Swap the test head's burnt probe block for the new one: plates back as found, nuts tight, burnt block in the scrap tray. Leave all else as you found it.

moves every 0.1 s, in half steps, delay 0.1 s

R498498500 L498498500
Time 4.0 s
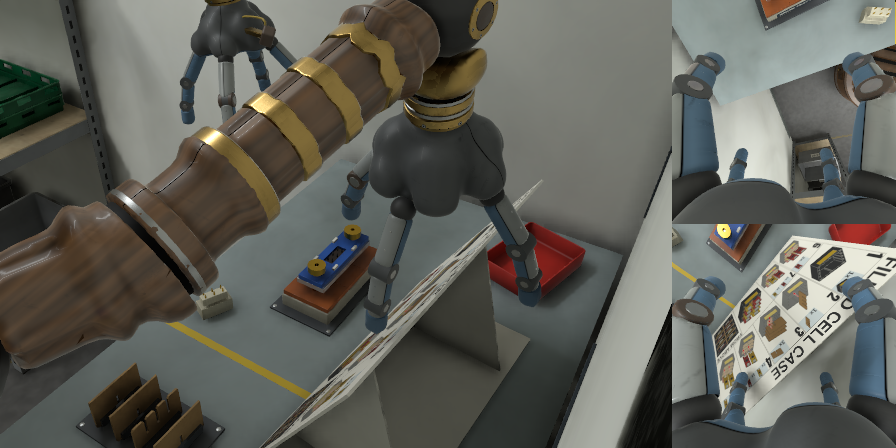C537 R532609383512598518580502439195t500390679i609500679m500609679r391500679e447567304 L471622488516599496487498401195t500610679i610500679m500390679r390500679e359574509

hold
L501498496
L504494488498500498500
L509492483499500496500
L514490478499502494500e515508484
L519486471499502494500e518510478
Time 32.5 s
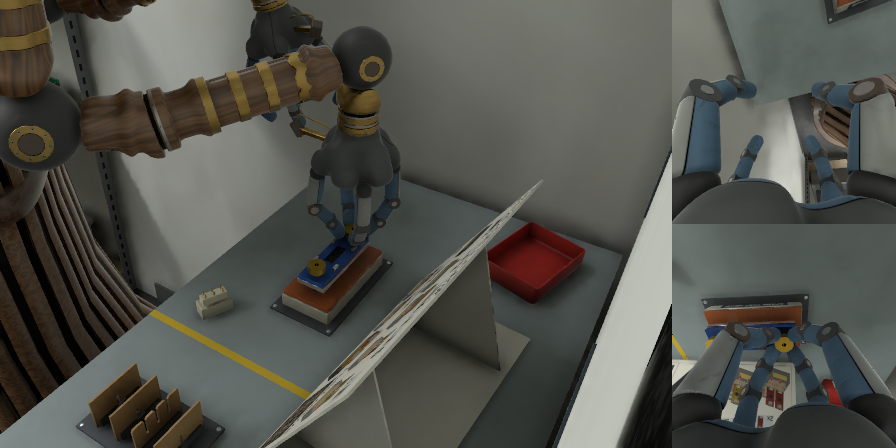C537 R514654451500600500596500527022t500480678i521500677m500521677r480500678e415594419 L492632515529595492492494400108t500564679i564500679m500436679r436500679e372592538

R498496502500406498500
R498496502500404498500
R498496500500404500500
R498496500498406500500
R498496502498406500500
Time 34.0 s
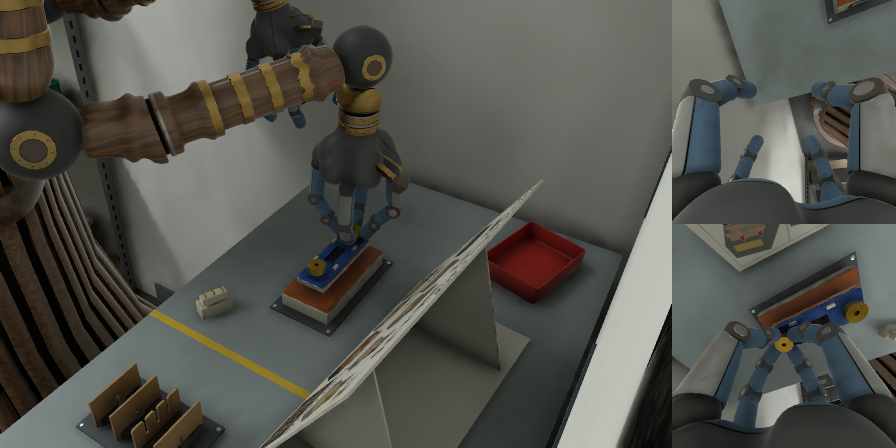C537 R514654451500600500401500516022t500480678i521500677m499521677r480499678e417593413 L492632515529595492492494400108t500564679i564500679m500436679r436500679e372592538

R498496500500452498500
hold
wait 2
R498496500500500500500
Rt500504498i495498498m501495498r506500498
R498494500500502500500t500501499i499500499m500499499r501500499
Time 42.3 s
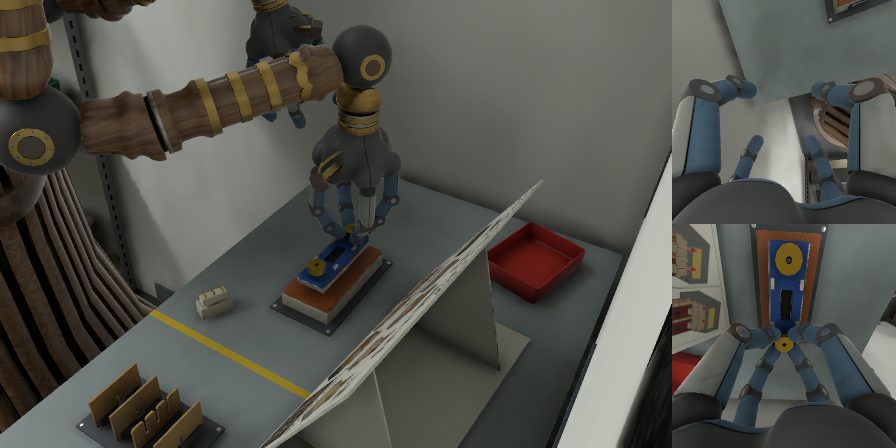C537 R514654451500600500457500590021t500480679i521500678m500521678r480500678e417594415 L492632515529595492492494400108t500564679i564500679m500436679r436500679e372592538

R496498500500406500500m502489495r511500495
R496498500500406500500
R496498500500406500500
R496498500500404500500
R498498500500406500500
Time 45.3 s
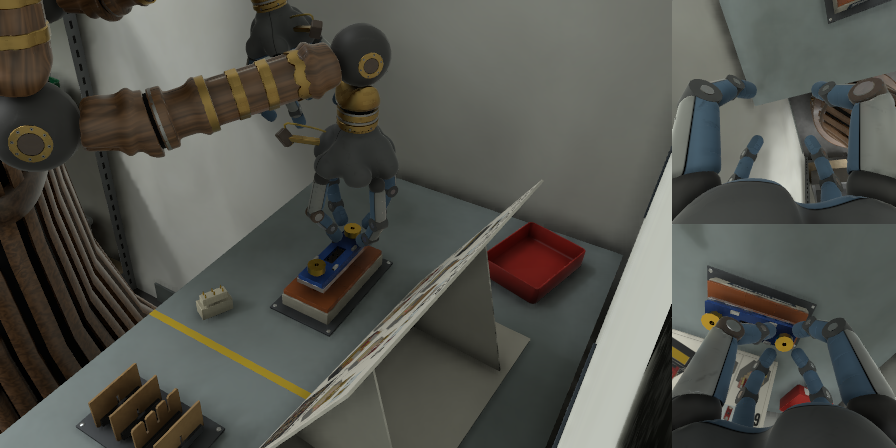C537 R514653451500600500593500536040t500470679i530500679m500530679r470499679e415594419 L491632515529595492492494400108t500564679i564500679m500436679r436500679e372592538

R498498500500596500500
R498498502500594500500
R498498500500594500500
R498500500500596498500
R498500500500596498500
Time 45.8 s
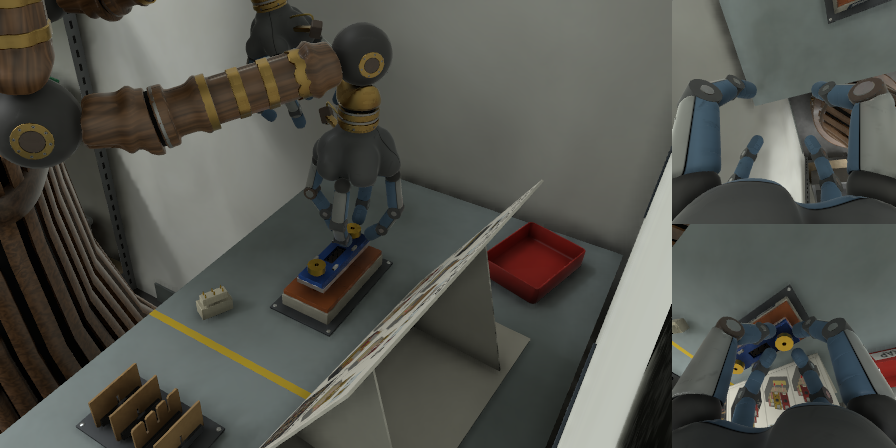C537 R514653451500600500590500456040t500470679i530500679m500530679r470499679e415594420 L491632515529595492492494400108t500564679i564500679m500436679r436500679e372592538

R498498500500596500500
R498498500500596500500
R498500500500596500500
R498500500500594498500
R498498500500594498500
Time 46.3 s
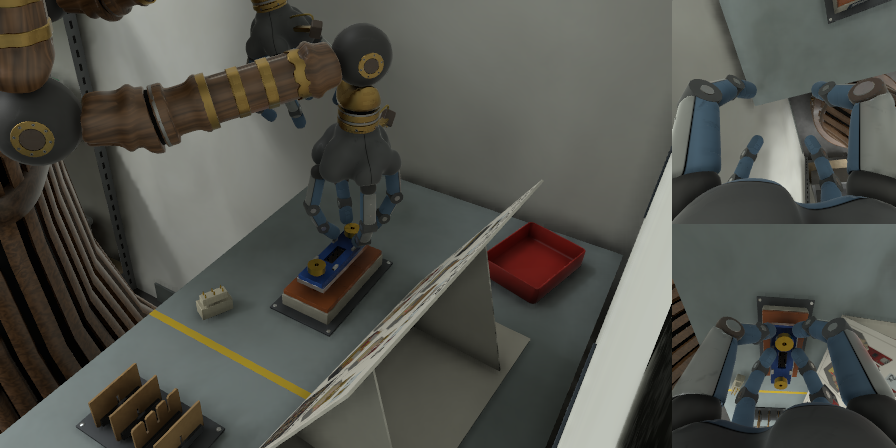C537 R514653451500600500520500402040t500470679i530500679m500530679r470499679e415594422 L491632515529595492492494400108t500564679i564500679m500436679r436500679e372592538

R496498502502596500500
R498498500500590500500
R498498500500580500500
R498500502500566498500
R498500500500550498500
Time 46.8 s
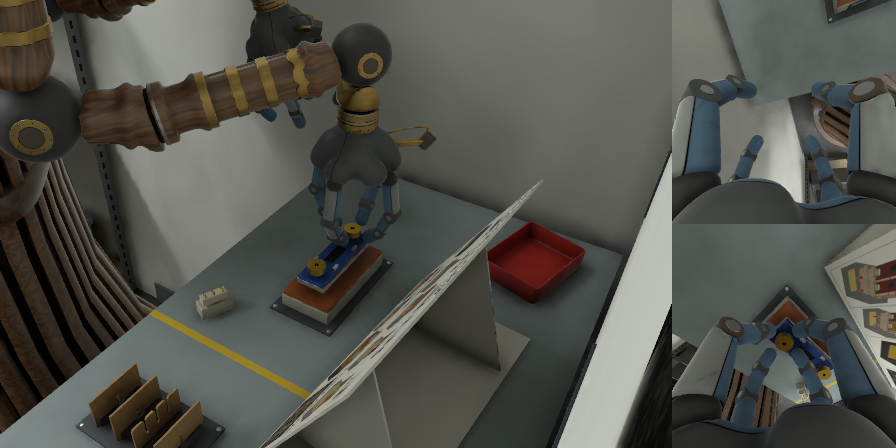C537 R514653451500600500441500419040t500470679i530500679m500530679r470499679e414594423 L491632515529595492492494400108t500564679i564500679m500436679r436500679e372592538

R498500500500532500500
R498500500500514500500
hold
hold
hold
Rt500505500i495500500m500495500r505501500
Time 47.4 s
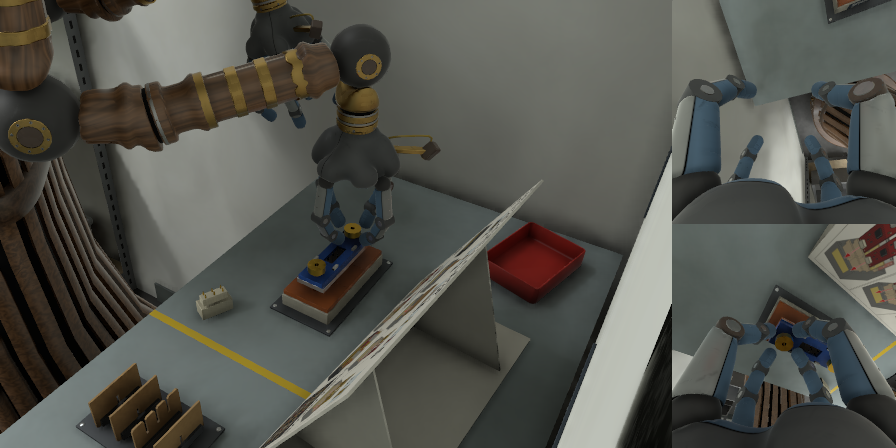C537 R514654451500600500426500433040t500470679i530500679m500530679r470499679e413594424 L491632515529595492492494400108t500564679i564500679m500436679r436500679e372592538

Rt500511500i489500500m500490500r511501500
Rt500512500i487500500m500488500r513500500
Rt500503499i495500498m500495498r505500498
Rt500504497i493500495m500494496r506500496
R498500500t500507494i489500492m500490493r510500493
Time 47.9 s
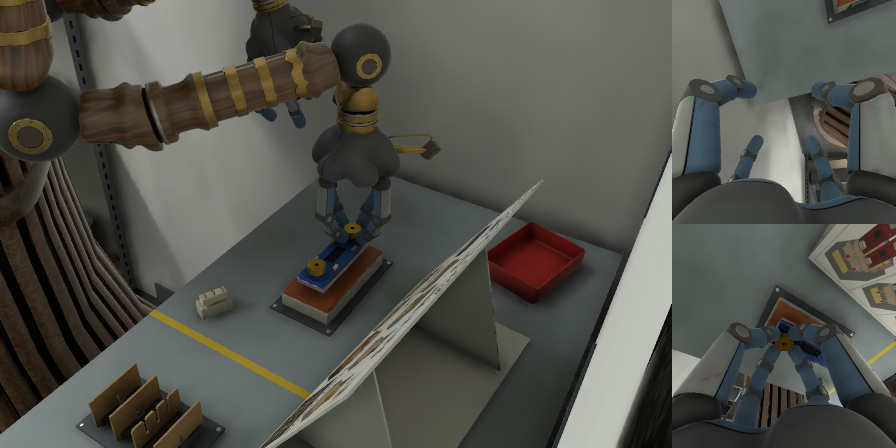C537 R514654451500600500426500432025t500478679i523500679m500522679r478500679e413594424 L491632515529595492492494400108t500564679i564500679m500436679r436500679e372592538

R498498500500494500500r509500495
R498496500500478500500t500505497i492500496m500493496r506500496
R498496500500456500500t500503498i494500497m500496497r504500497
R498496500500430500500t500504498i494499497m501495497r505500497
R498496500500412500500t500505498i492498496m501494497r506501497
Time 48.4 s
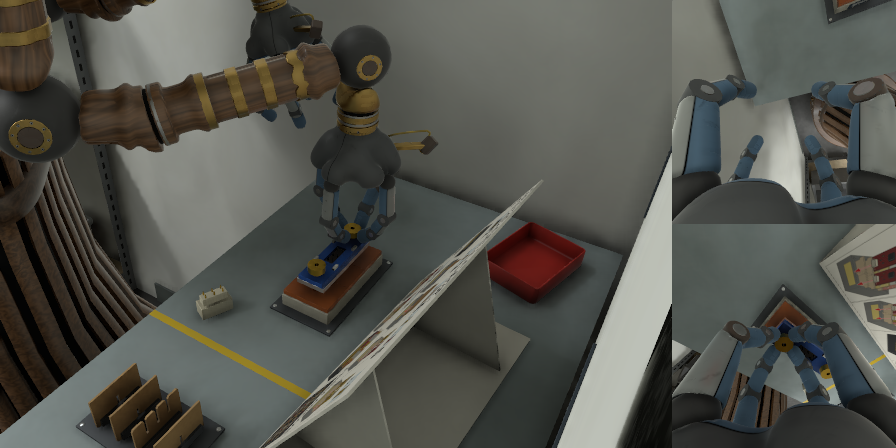C537 R514654451500600500445500417023t500479678i522501678m500521677r479499677e414594423 L491632515529595492492494400108t500564679i564500679m500436679r436500679e372592538

R498496500500406500500t500506497i491498496m501493497r507501497
R498496502500406500500e507500488
R498496502500406500500
R498496500500406500500
R498498500500406500500i492497495m502492496
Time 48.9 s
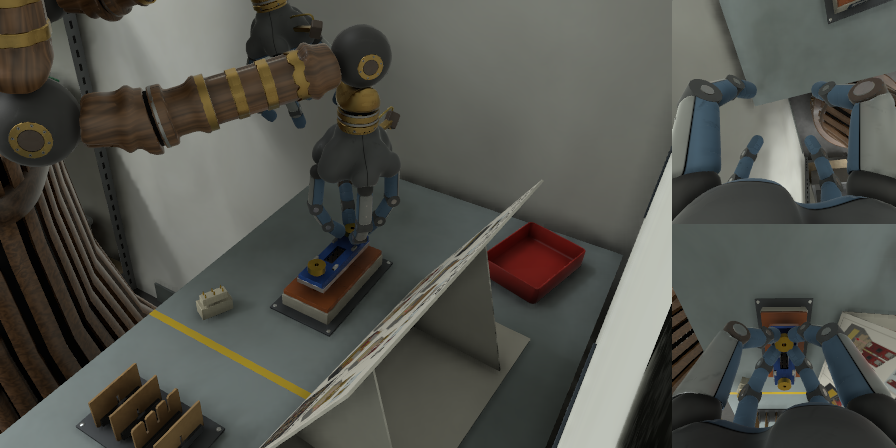C537 R514654451500600500530500405022t500479677i521501678m500521677r479500677e414594421 L492632515529595492492494400108t500564679i564500679m500436679r436500679e372592538

R498498500500406500500
R498496500500404500500
R498496500500404500500i492498496r507501496
R498496502500406500500
R498496502500406500500
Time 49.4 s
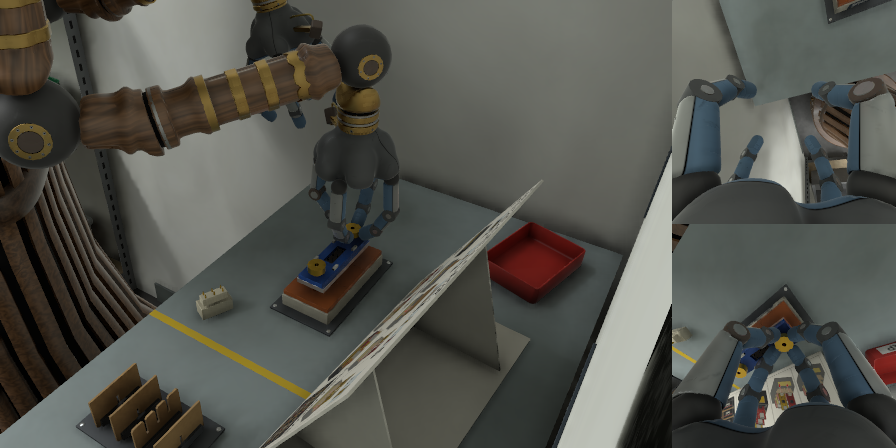C537 R514654451500600500596500473022t500479677i521499677m500521677r479500677e415594420 L492632515529595492492494400108t500564679i564500679m500436679r436500679e372592538

R498496502500406500500
R498496502500406500500
R498496500500406500500
R498496500500406500500
R498496502498406500500
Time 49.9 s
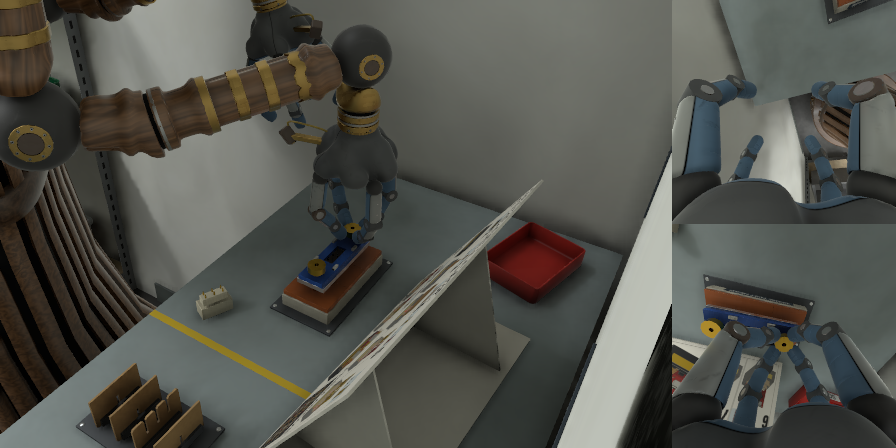C537 R514654451500600500586500552022t500479677i521499677m500521677r479500677e415594418 L492632515529595492492494400108t500564679i564500679m500436679r436500679e372592538

R496496502498406500500
R496496500500406500500
R498496500500406500500
R498496500500406500500
R498496500500406500500
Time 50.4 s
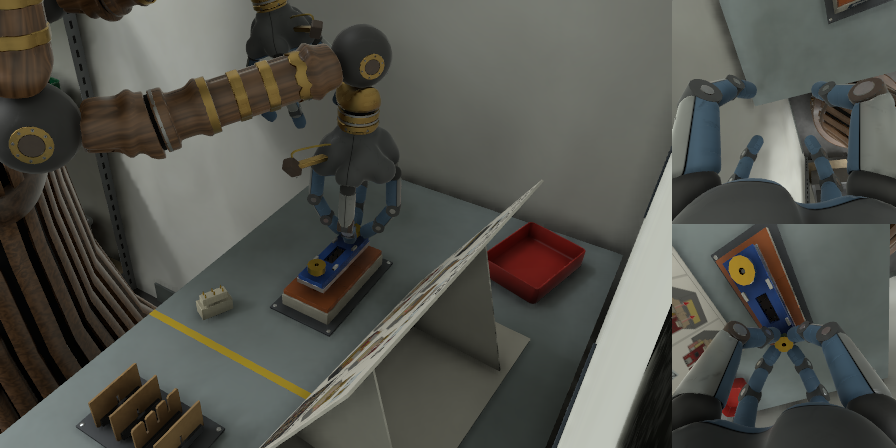C537 R514654451500600500513500599022t500479677i521499677m500521677r479500677e416594417 L492632515529595492492494400108t500564679i564500679m500436679r436500679e372592538

R498498500500406500500
R498496500500406500500e505500486
R496496500500404500500
R498498500500404500500
R498496500500406498500
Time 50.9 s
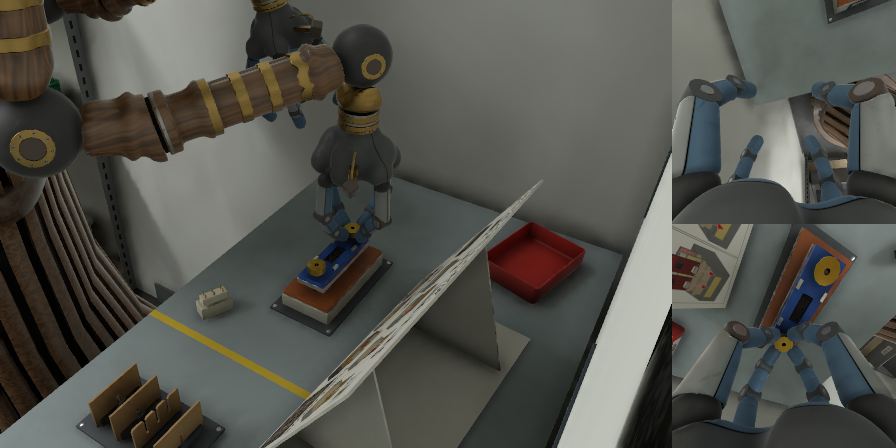C537 R514654451500600500430500571022t500479677i521499677m500521677r479500677e417594414 L492632515529595492492494400108t500564679i564500679m500436679r436500679e372592538

R496496500500406498500
R498498500500404500500
R498496500500404500500
R498496500500432500500
R498498500500472498500
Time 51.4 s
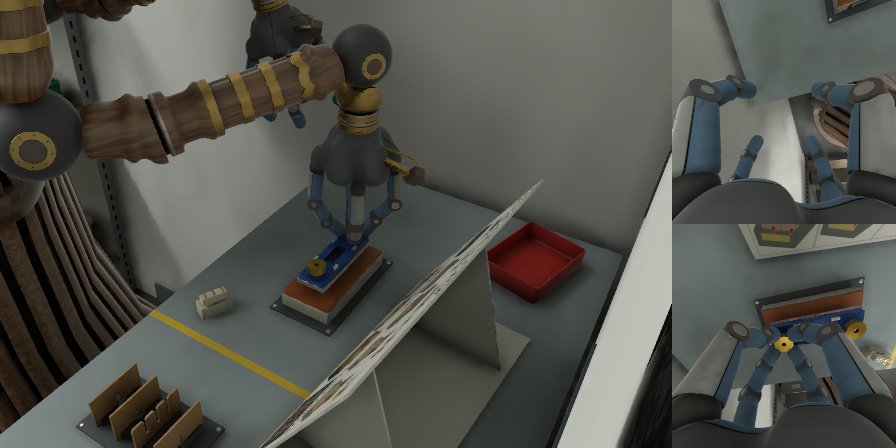C537 R514654451500600500400500491022t500479677i521499677m500520677r479500677e418593412 L491632515529595492492494400108t500564679i564500679m500436679r436500679e372592538

Ri493499497m502494497r506500497
R498496500500500500500t500504498i495499498m502496498r504500498
Ri496499498r503500499
Rt500503498m501497498
Rt500502499i498500499m500498499r502500499
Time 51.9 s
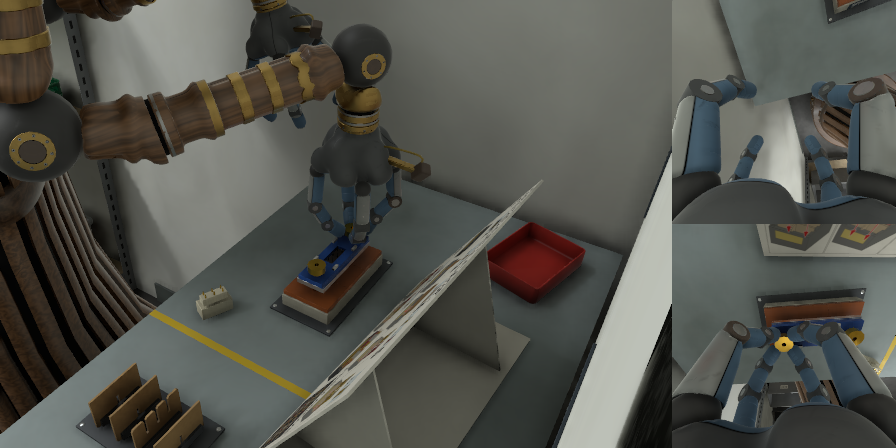C537 R514653451500600500401500485023t500479678i521499678m501521677r479500678e418593412 L492632515529595492492494400108t500564679i564500679m500436679r436500679e372592538

R498496500500502500500t500499500i501500500m499500500r500500499
R498496500500506500500m500501500r499500500
R498498500500510500500t500498500i502500500m500502500r499500500
R498498500500536500500t500498500i502500500m500502500r498500500
R498498500500570500500t500496500i504500500m500504500r496500500
R498498502500590500500i504500500r496500499
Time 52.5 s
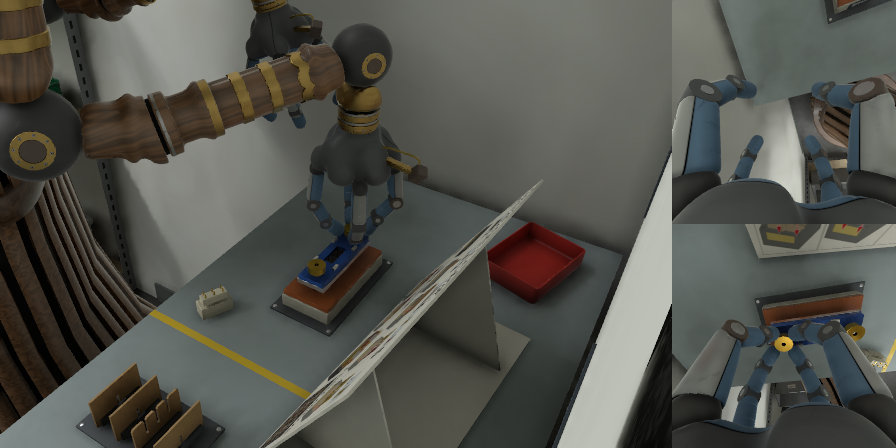C537 R514653451500600500400500499027t500476678i523499678m500523677r477500678e418593412 L491632515529595492492494400108t500564679i564500679m500436679r436500679e372592538

R498500502498594500500r497500500
R498500500498594500500t500498501i503500501m500503501r497500501
R498498500500594500500t500498501m500503501
R498498502500594498500t500498501i502501501r498500501
R498498500500594500500m500502501
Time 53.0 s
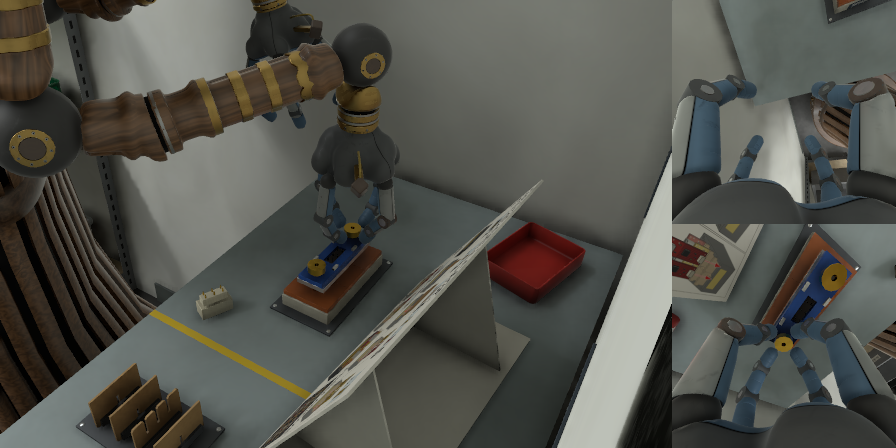C537 R514653451500600500435500576036t500472678i528499678m500528678r472500678e417594415 L491632515529595492492494400108t500564679i564500679m500436679r436500679e372592538

R498498500500594500500t500499500i502501500
R498498502500594500500t500499500
R498498500500594500500i501500500
R498498500500594500500r499500500
R498500500500594500500
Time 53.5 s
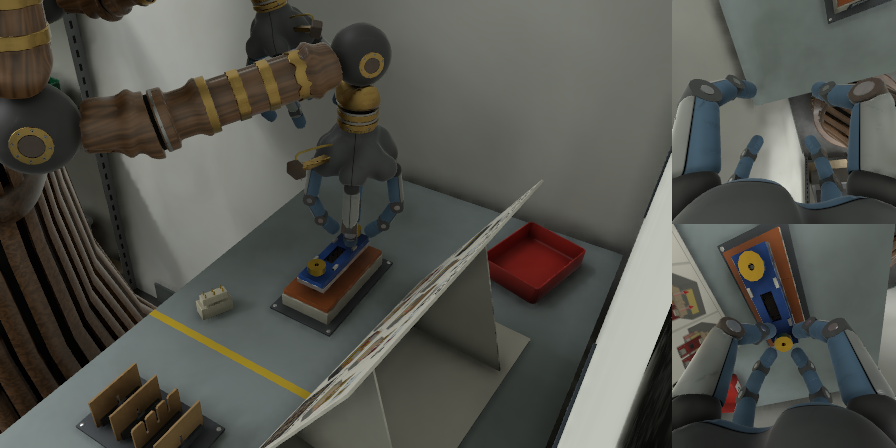C537 R514653451500600500520500598039t500471679i530500679m500529679r471500678e416594417 L491632515529595492492494400108t500564679i564500679m500436679r436500679e372592538

R498500500500594500500
R498498502500594500500
R498498500500594500500
R498498500500594498500
R498498500500594498500
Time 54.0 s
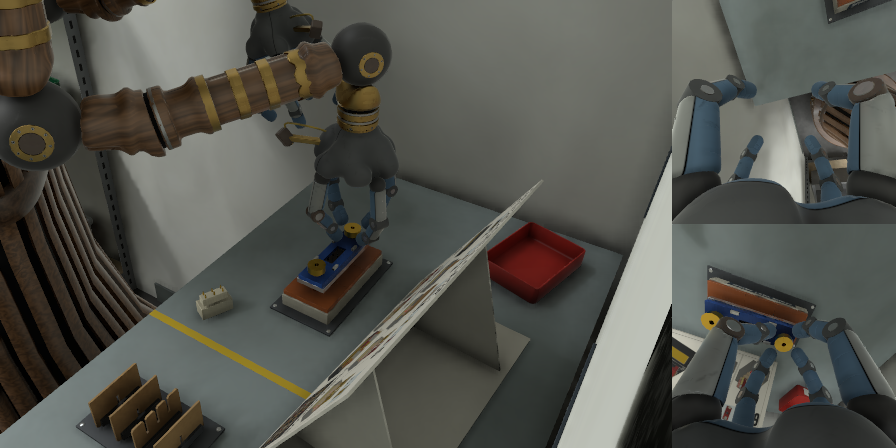C537 R514653451500600500593500537039t500471679i530500679m500529679r470500678e415594419 L491632515529595492492494400108t500564679i564500679m500436679r436500679e372592538

R498498500500594500500
R498500502502594500500
R498500500500594500500
R498500500500566500500
R498498500500526500500
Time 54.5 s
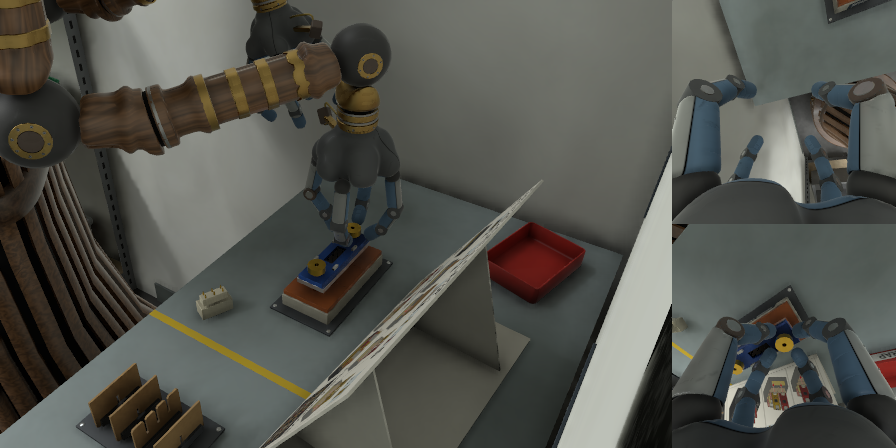C537 R514653451500600500588500452039t500471679i530500679m500529679r470500678e415594421 L491632515529595492492494400108t500564679i564500679m500436679r436500679e372592538

R498498500500504500500
hold
R498500500t500501500m500499500
Rt500507500i494500500m500493500r506500500
Rt500512500i489500500m500488500r511500500
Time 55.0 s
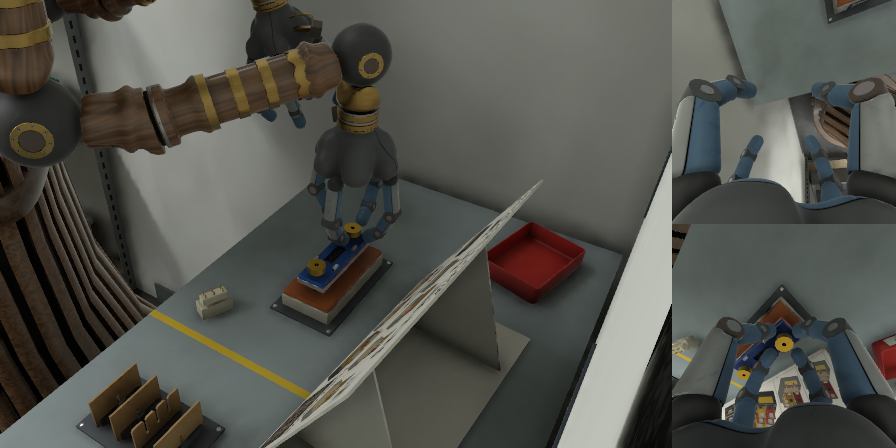C537 R514653451500600500585500448038t500471679i530500679m500529679r471500678e415594421 L491632515529595492492494400108t500564679i564500679m500436679r436500679e372592538

Ri488500500m500489500r511500500
Ri495500500m500494499r505500500
Rt500502499
Rt500505497i494500497m500492496r505500497
Rt500508495i489500494m500487493r510500494
Rt500510495i487500493m500485492r512500493
R498498500500490500500r511500494
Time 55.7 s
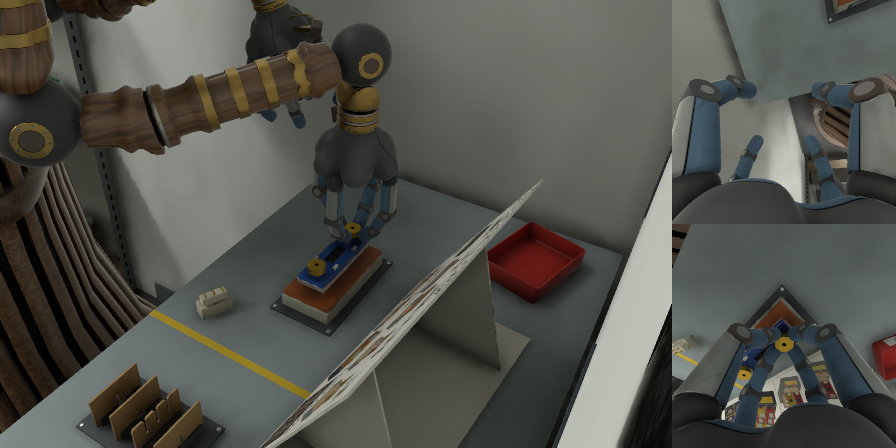C537 R514653451500600500585500448021t500480679i521500679m500521680r479500679e415594421 L491632515529595492492494400108t500564679i564500679m500436679r436500679e372592538

R498498500500474500500
R498498500500448500500
R498498500500422500500i489499494
R498498500500408500500e505500488
R498498500500404500500
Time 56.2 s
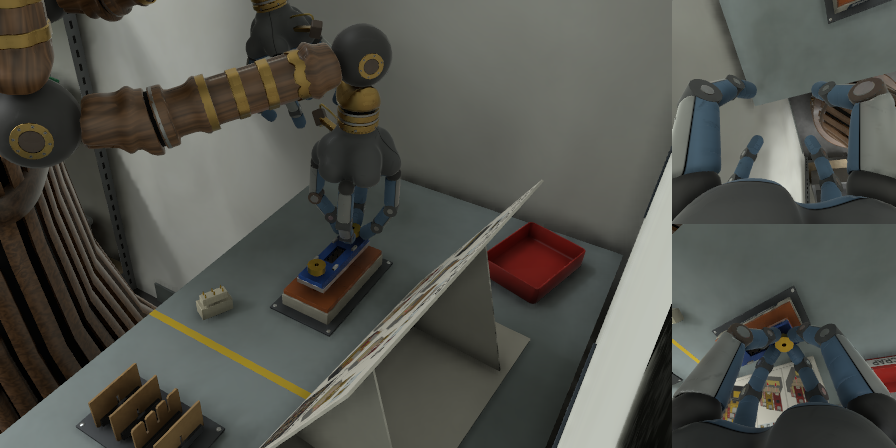C537 R514653451500600500599500483021t500480679i520501679m500521679r480499678e415594420 L491632515529595492492494400108t500564679i564500679m500436679r436500679e372592538

R498498500500404500500
R498498500500402500500
R498498500500402500500
R498498502500402500500
R498498500500402500500
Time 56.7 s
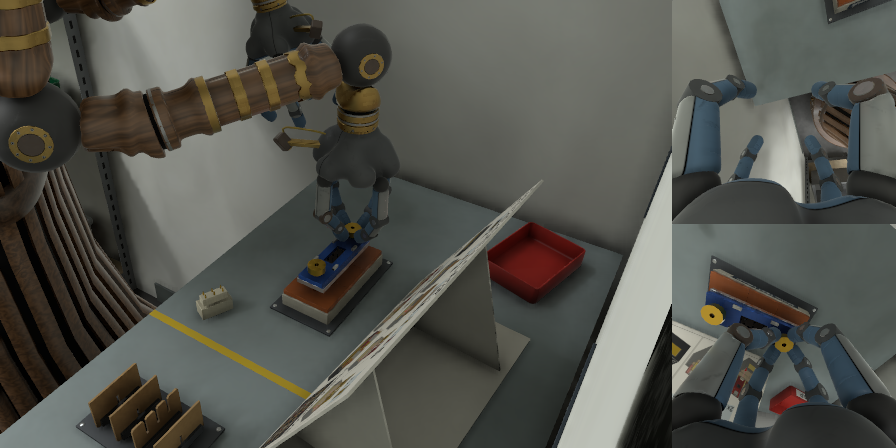C537 R514653451500600500566500575021t500480679i520500679m500521679r480499678e416594417 L491632515529595492492494400108t500564679i564500679m500436679r436500679e372592538

R498498500500402500500
R498498500500402500500
R498498502500402500500
R498498502500402500500
R498498502500402500500
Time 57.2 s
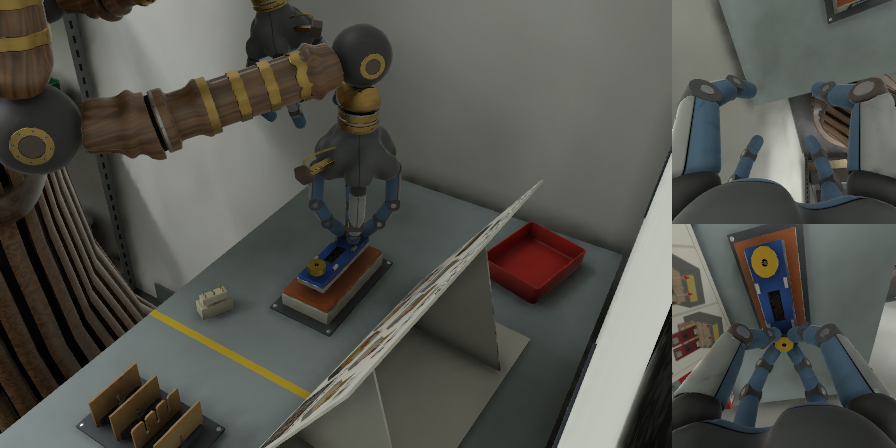C537 R514653451500600500488500599021t500480679i520500679m500521679r480499678e416594416 L491632515529595492492494400108t500564679i564500679m500436679r436500679e372592538

R498498500500402498500m502486493r511502495
R498498500500402498500
R498498500500402500500
R498498502500402500500
R498498500500404500500e507498486
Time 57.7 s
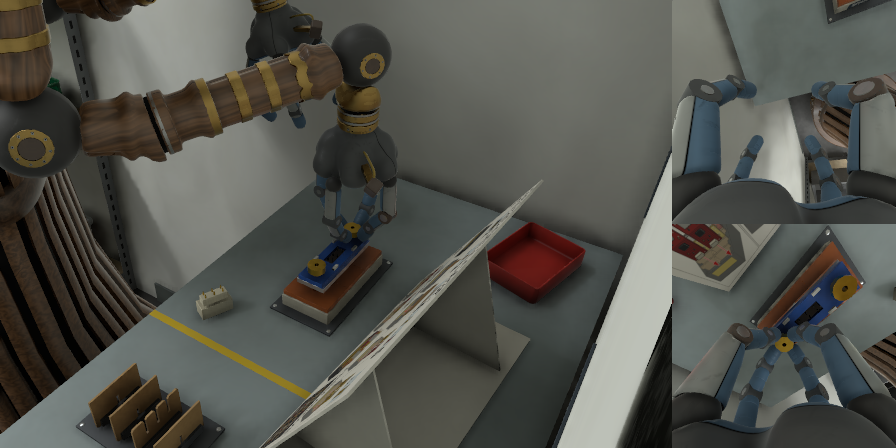C537 R514653451500600500413500549021t500480679i520500679m501521679r480500678e417594414 L491632515529595492492494400108t500564679i564500679m500436679r436500679e372592538

R496498500500406500500
R496496500500436500500
R498494500500476500500m499486493r510500495
R498490500500496500500
R498486500
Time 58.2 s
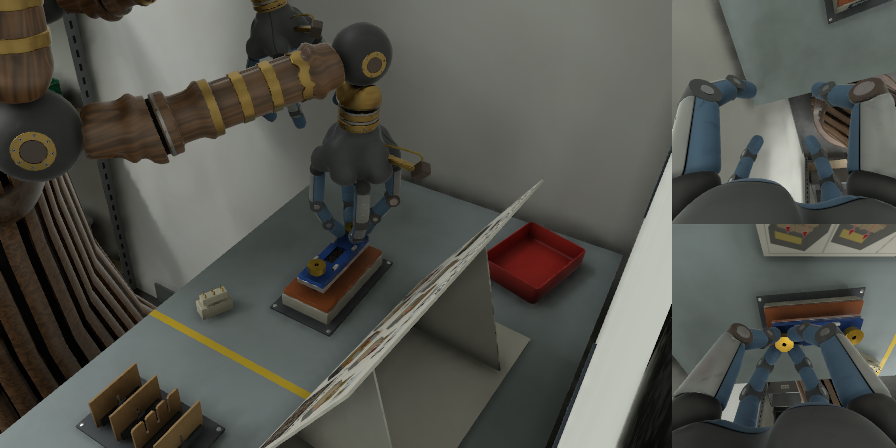C537 R514653451500600500401500485021t500480679i521500679m501521679r480500678e418593412 L492632515529595492492494400108t500564679i564500679m500436679r436500679e372592538

R498484500
R498484500
R498490500
hold
R498498502
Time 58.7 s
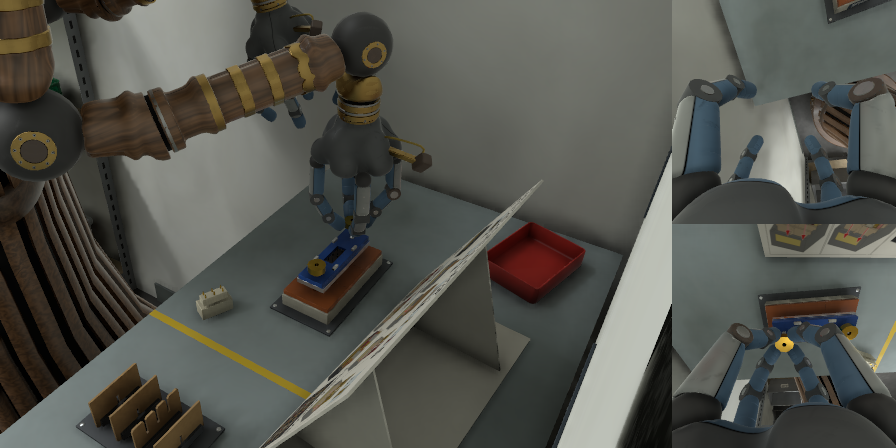C537 R514650451500600500401500485021t500480679i521500679m501521679r480500678e418593412 L491632515529595492492494400108t500564679i564500679m500436679r436500679e372592538

hold
R496496500
R488486501500504500500
R478474503500510500500
R452472508500516498500
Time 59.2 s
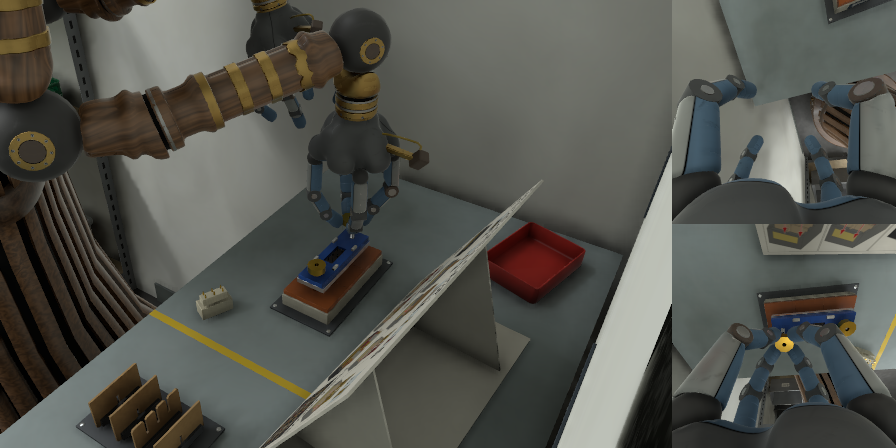C537 R512648451500600500401500488021t500480679i521500679m501521679r480500679e418593412 L492632515529595492492494400108t500564679i564500679m500436679r436500679e372592538

R425482512500522500500
R407492513500526500500
R399500515500528500500i489501494r510499495
R409516515500528502500
R425532512500524502500
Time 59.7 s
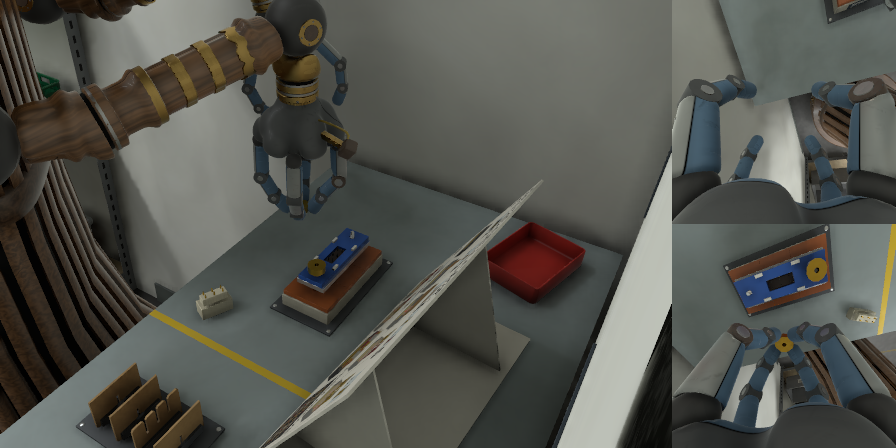C537 R490645454501600500401501511021t500480679i520500679m500521679r480500679e405590400 L491632515529595492492494400108t500564679i564500679m500436679r436500679e372592538

R450556507500524502500
R472576505502524502500
R488576503502522500500
R494568500500520500500
R496550500500512500500
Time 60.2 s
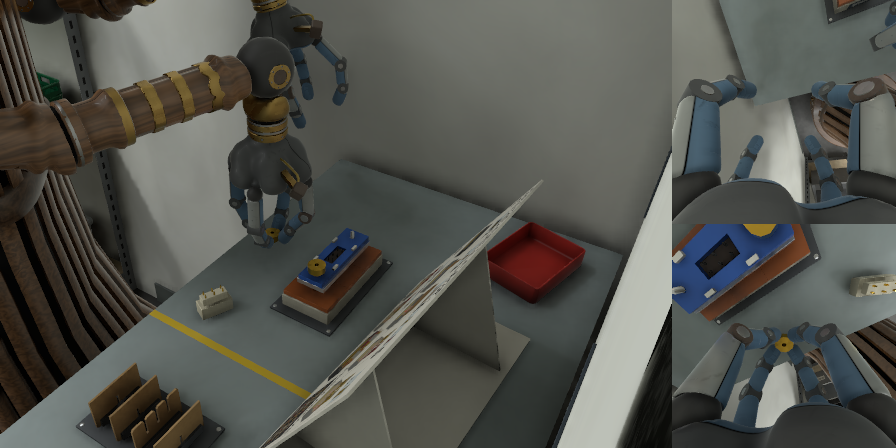C537 R481662456500600500405500532021t500480679i520501678m500521679r480499679e397587395 L492632515529595492492494400108t500564679i564500679m500436679r436500679e372592538

R498530500500506498500
R498518500
R498518500
R498512500
hold
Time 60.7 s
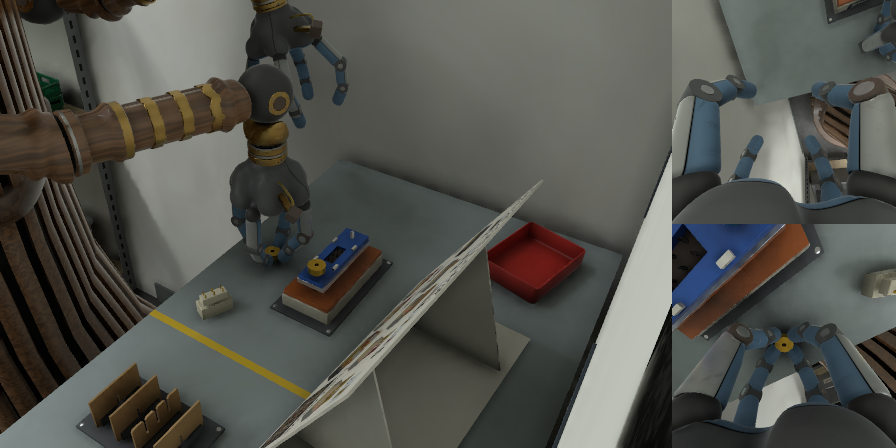C537 R481671456500600499407501537021t500480679i520501678m500521679r480499678e397587396 L491632515529595492492494400108t500564679i564500679m500436679r436500679e372592538

hold
Rt500506497i493500497m500492496r506500497
Rt500501500i499500500m500499500r501500500
Rt500499500i501500500m500501500r499500500
Rt500498500i501500500m500501500r498500500
Rt500498499i502500499m500502499
Rt500498500i503500500m500503500r497500500
Rt500492500i507500500m500509500r493500500
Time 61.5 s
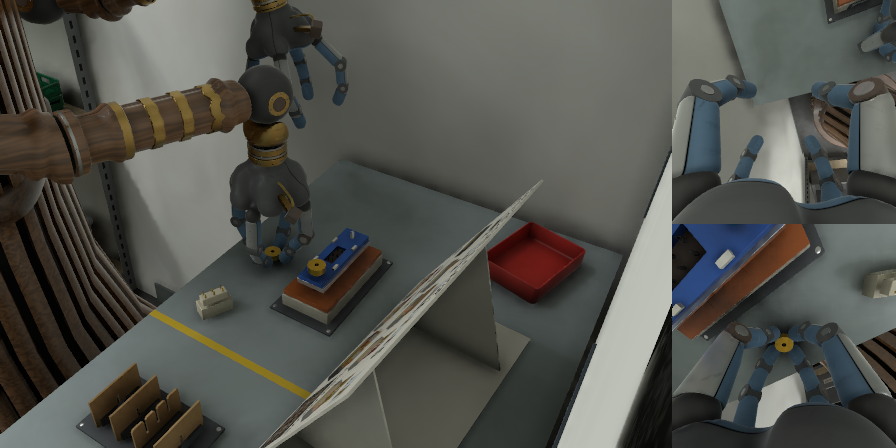C537 R481671456500600500407501537025t500478679i523500679m500522679r478499679e397587396 L491632515529595492492494400108t500564679i564500679m500436679r436500679e372592538

Rt500488500i509500500m500513500r491500500
Rt500487499i507500500m500512500
Rt500491499m500505500
Rt500499500m500500501
Rt500503500m500498500
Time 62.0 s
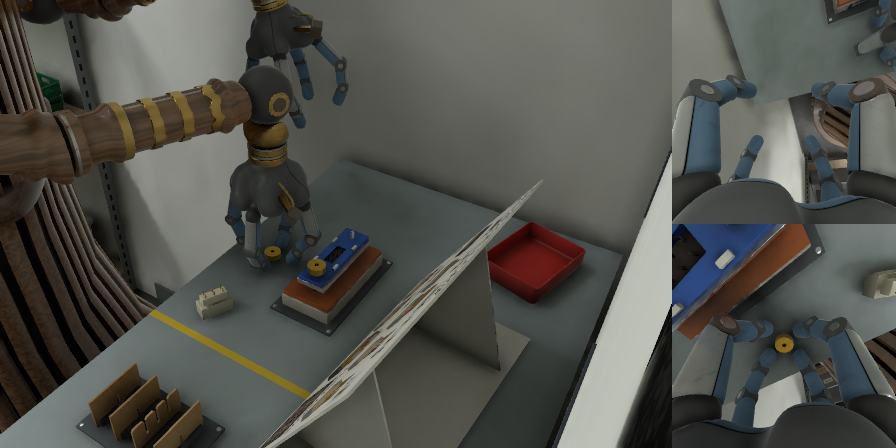C537 R481671456500600499407501537050t500464678i531500679m500534679r469499679e397587396 L492632515529595492492494400108t500564679i564500679m500436679r436500679e372592538

Rt500504500m500498500
Rt500503500m500498500
R498492500
R498470500
R498446500500502500500
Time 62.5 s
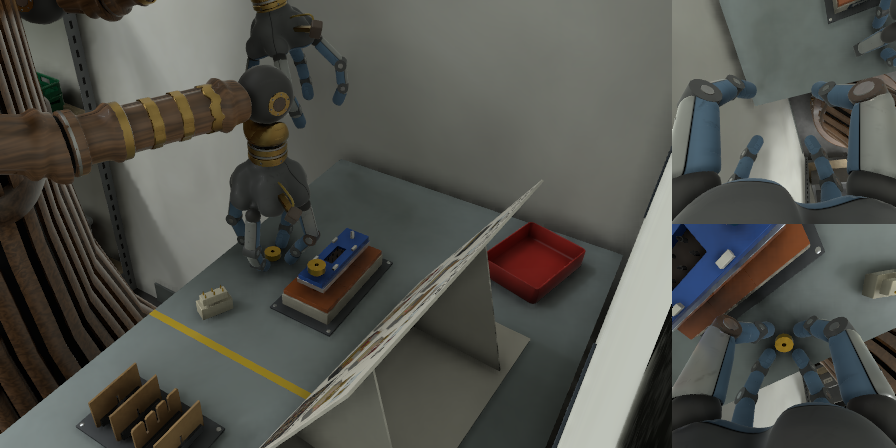C537 R481669456500600500407501537044t500468678i532500679m500532679r468499679e397587396 L492632515529595492492494400108t500564679i564500679m500436679r436500679e372592538

R498424500500508500500
R500414498500514500500
R506416490500520502500
R515430477500524502500
R526452461500526500500
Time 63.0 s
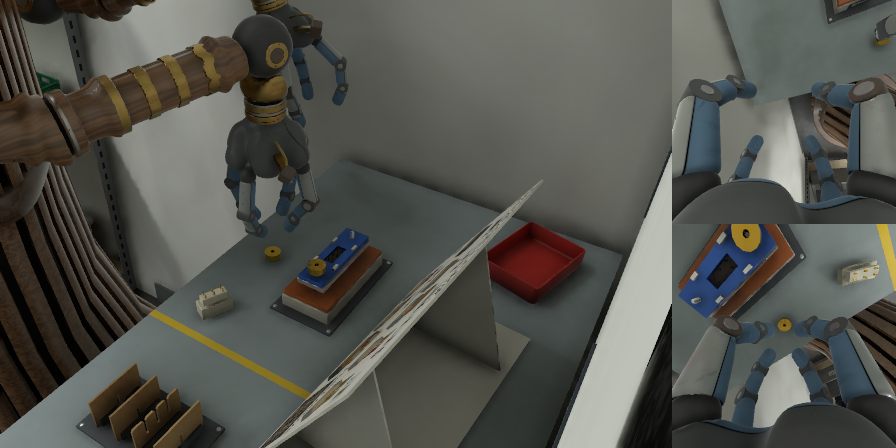C537 R482651455501600500411501546043t500468678i532500679m500531679r468499679e396587396 L491632515529595492492494400108t500564679i564500679m500436679r436500679e372592538

R537472446500526500500
R548488430500528502500
R552498423498530500500
R550504424498530500500
R541510438498526500500
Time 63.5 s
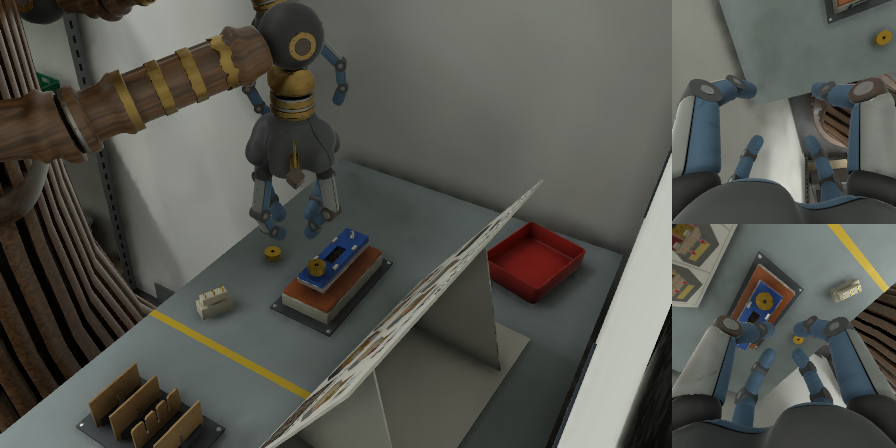C537 R493644439500600500426500567043t500468678i532500679m500531679r468499679e397589401 L492632515529595492492494400108t500564679i564500679m500436679r436500679e372592538

R528522459498520500500
R513528479498512498500
R504524492500506498500
R498522498
R498522502
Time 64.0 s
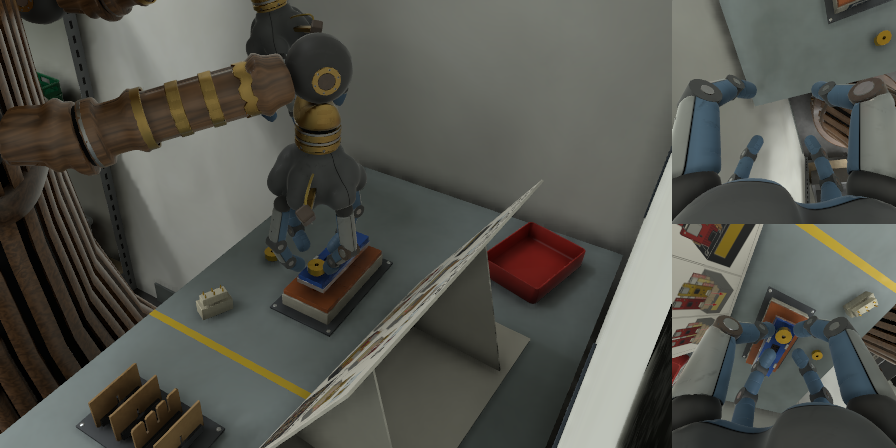C537 R500649429500600500438499578043t500468678i532500679m500531679r468499679e399590404 L492632515529595492492494400108t500564679i564500679m500436679r436500679e372592538

R498518502498516498500
R498508502498556500500
R498500502500588500500
R498498502500600498500
R498498500500602500500
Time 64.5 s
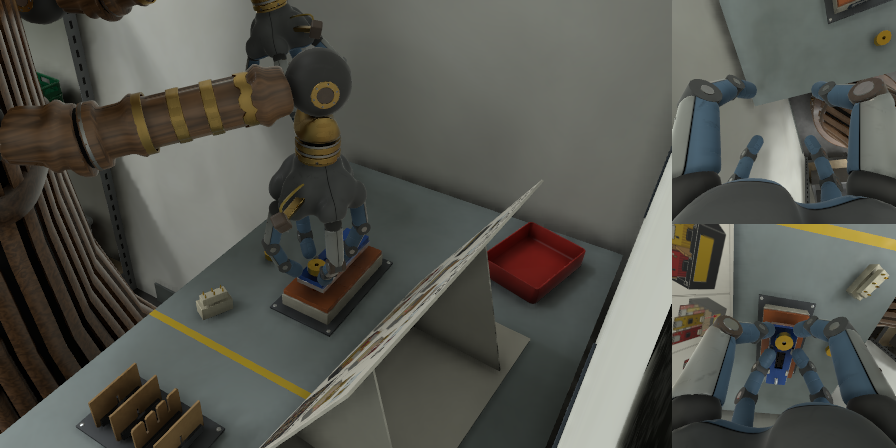C537 R500653429500600500481500598043t500468678i532500679m500531679r468499679e398590409 L492632515529595492492494400108t500564679i564500679m500436679r436500679e372592538

R498498500500604500500
R498498500500604500500
R498498500500602500500
R498498502500602500500
R498500502500602500500
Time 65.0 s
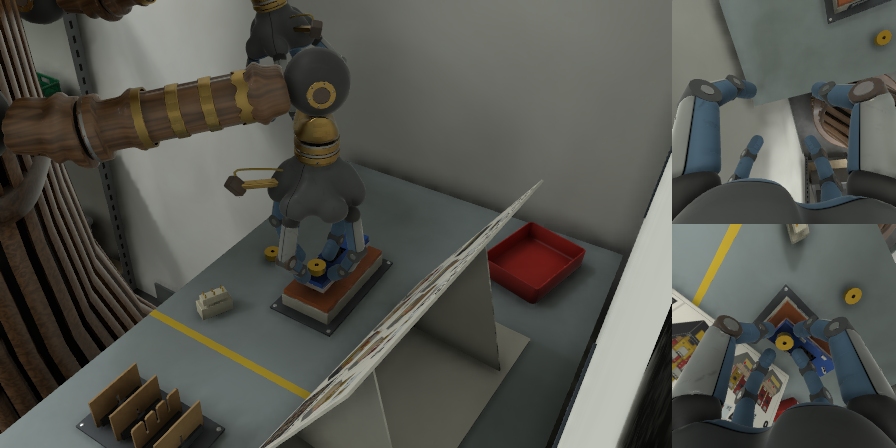C537 R500653429500600500564500577043t500468678i532500679m500531679r468499679e397591415 L491632515529595492492494400108t500564679i564500679m500436679r436500679e372592538

R498500500500602500500
R498498500500602500500
R498498500500596500500
R498498500500582500500
R498500502500564500500
